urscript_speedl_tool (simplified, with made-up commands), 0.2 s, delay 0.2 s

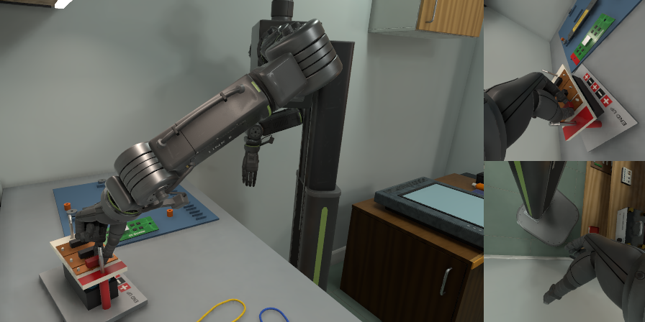R 65 481 1300, 1 80 60, -6 60 -80, 81, tips 13 -10 103, 18 89 104, 3 90 105, -11 90 102, -24 88 86. L -227 331 476, -22 96 -17, 72 4 -70, 2, tips 12 -29 105, 13 -48 106, 6 -38 53, -8 -36 47, -18 -35 42. Base. Camera 1285, 1 31 95, 100 -3 0

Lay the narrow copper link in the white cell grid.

right: speedl(in_tool([0.000, 0.000, 0.000, 0.00, 0.00, 0.00]), a=5)
right: rq_move(0)
right: set_thumb([0.000, 0.000, 0.000])
right: set_index([0.000, 0.000, 0.000])
right: set_middle([0.000, 0.000, 0.000])
right: set_ring([0.000, 0.000, 0.000])
right: set_little([0.000, 0.000, 0.000])
left: speedl(in_tool([-0.004, 0.000, -0.005, 0.00, 0.00, 0.00]), a=5)
left: rq_move(236)
left: set_thumb([-0.001, 0.011, 0.001])
left: set_index([-0.004, -0.010, 0.000])
left: set_middle([0.000, 0.000, 0.000])
left: set_ring([0.000, 0.000, 0.000])
left: set_little([0.000, 0.000, 0.000])
set_base([0.000, 0.000, 0.00])
